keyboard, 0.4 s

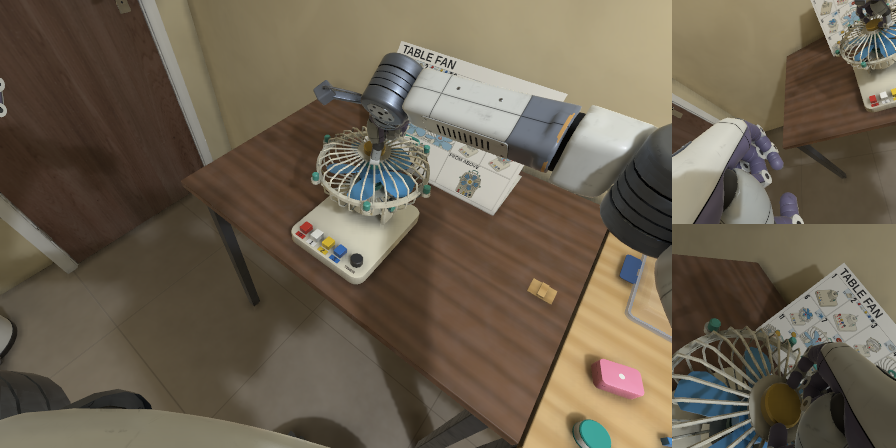R 81 422 542, -1 100 4, 18 -4 98, 23, tips 17 21 106, 17 73 106, 7 45 63, -10 43 56, -22 42 51. L -364 202 274, 0 100 0, -29 0 -96, 14, tips 17 -26 106, 17 -68 108, 6 -43 74, -10 -40 66, -21 -39 60. Base. Head 17 50. Camera 630, 0 77 64, 100 0 0

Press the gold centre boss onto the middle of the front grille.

R> r16 x15 thumb -1 0 0
